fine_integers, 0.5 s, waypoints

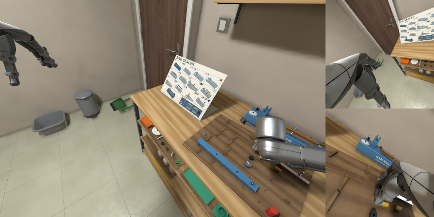R 509 -426 49, 2 -4 -100, 49 -87 4, 5, tips 17 36 122, 18 66 123, 7 48 68, -11 47 60. L 472 399 414, 0 0 -100, -100 0 0, 104, tips 9 10 133, 25 -112 135, 6 -113 135, -11 -113 131. Base. Camera 138 5 572, 76 5 -65, 6 -100 0
50898,-42572,4854,29981,7882,194,520,1728,3587,12186,1833,6631,12339,728,4823,6774,-1095,4699,6008,47233,39915,41367,22203,-22203,-24,10370,876,1000,13306,2487,-11244,13485,649,-11259,13531,-1133,-11326,13128,0,0,0

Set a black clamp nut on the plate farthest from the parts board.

50891,-42583,7176,29977,7885,194,0,1727,4486,11897,2017,5812,11925,727,4774,6815,-1093,4710,6011,47234,39935,41363,22207,-22206,-28,10370,876,1001,13306,2488,-11244,13485,650,-11259,13531,-1132,-11326,13128,0,0,-2
